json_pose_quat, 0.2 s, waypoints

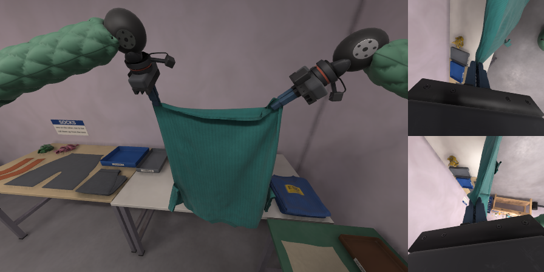R 632 -183 753, 30 65 -70, -92 1 -39, 3. L 634 231 755, 48 -1 -88, -88 1 -48, 4. Base. Head 6 26. Camera 156 9 861, 89 9 -44, 10 -99 0
{"right": {"position": [0.632, -0.183, 0.753], "rotation": [0.373, -0.696, 0.603, 0.111], "gripper": 0.003}, "left": {"position": [0.634, 0.231, 0.755], "rotation": [0.174, -0.680, 0.690, -0.176], "gripper": 0.004}, "base": [0.000, 0.000, 0.000], "head": [0.101, 0.450]}

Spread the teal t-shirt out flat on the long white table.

{"right": {"position": [0.632, -0.183, 0.713], "rotation": [0.374, -0.696, 0.603, 0.110], "gripper": 0.000}, "left": {"position": [0.634, 0.231, 0.715], "rotation": [0.177, -0.679, 0.690, -0.178], "gripper": 0.000}, "base": [-0.001, 0.000, 0.000], "head": [0.097, 0.465]}
